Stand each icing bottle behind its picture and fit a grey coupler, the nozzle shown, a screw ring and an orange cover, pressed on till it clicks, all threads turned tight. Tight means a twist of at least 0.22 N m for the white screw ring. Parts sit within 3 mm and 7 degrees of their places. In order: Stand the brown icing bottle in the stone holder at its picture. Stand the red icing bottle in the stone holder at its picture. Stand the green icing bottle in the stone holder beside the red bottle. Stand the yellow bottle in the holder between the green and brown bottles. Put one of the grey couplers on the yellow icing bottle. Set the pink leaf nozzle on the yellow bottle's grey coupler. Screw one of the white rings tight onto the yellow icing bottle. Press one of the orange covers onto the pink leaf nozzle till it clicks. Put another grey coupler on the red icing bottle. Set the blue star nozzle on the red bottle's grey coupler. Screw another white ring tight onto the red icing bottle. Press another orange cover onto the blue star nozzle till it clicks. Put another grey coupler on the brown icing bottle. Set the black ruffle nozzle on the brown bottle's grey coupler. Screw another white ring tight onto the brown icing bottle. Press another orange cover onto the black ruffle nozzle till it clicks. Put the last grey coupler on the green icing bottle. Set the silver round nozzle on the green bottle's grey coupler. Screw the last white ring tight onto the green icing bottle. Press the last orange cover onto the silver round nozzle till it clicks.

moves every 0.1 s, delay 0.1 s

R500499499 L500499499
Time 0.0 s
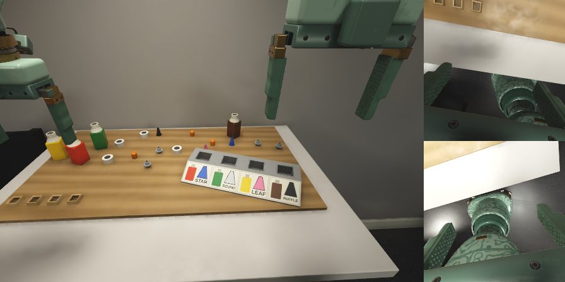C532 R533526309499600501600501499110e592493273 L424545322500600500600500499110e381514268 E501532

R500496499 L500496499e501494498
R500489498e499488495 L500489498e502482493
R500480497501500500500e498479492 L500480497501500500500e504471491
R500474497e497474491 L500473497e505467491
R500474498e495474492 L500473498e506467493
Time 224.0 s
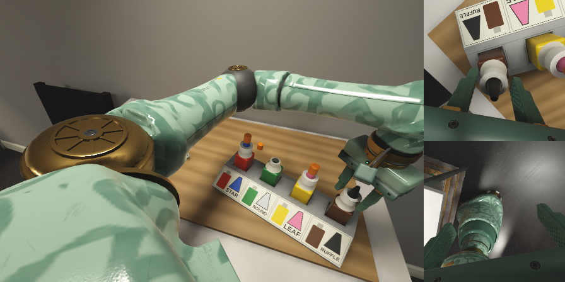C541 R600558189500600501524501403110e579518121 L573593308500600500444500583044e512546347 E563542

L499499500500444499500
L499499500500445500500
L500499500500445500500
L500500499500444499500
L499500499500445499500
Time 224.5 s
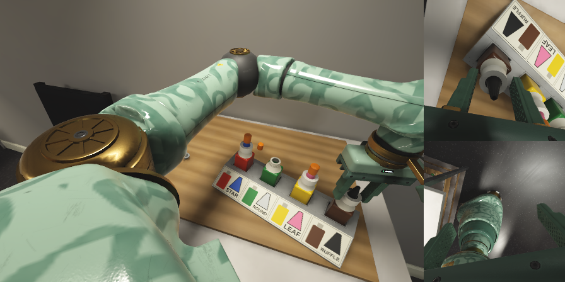C541 R600558189500600501524501403110e579518121 L573593308500600500400500494044e512539348 E563542

L499499500500445500500
L500499500500445500500
L500499500500444500500
L499499500500445500500
L499499499500445499500
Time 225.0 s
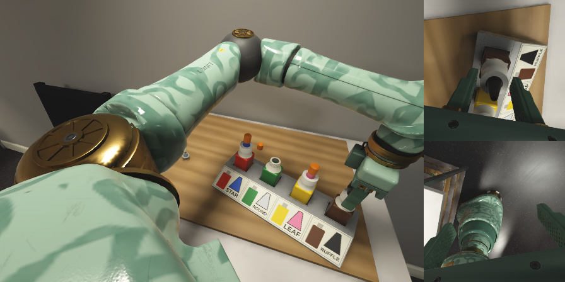C541 R600558189500600501524501403110e579518121 L573593308500600500455500411044e512530347 E563542

L499500499500444499500
L500499500500444500500
L500499500500445500500
L500499500500445499500
L499499500500445499500
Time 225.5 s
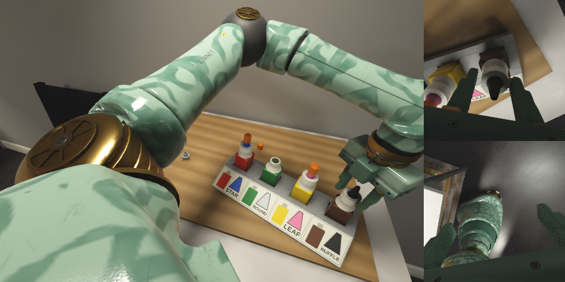C541 R600558189500600501524501403110e579518121 L573593308500600500554500416044e512522345 E563542

L499499500500444500500
L499500500500444500500
L500500500500449500500
L499499499500468500500
hold
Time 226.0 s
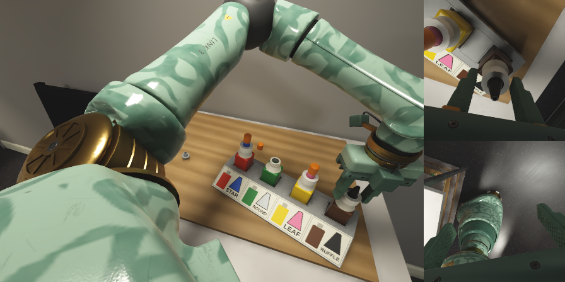C541 R600558189500600501524501403110e579518121 L573593308500600500600500497044e513514342 E563542

hold
hold
L500500500500500500483
hold
hold
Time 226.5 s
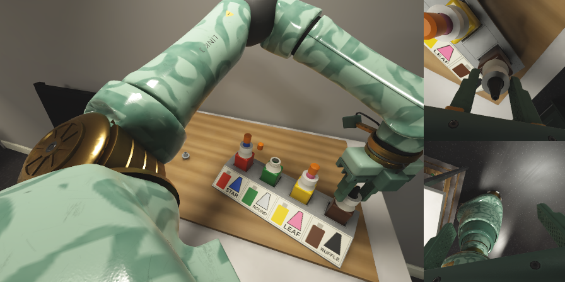C541 R600558189500600501524501403110e579518121 L573593308500600500600500502034e513514342 E563542

hold
hold
L499499500500500500492
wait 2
L500500500500523500500
L500500500500547500500
L499500500500555500500
L499500500499555500500
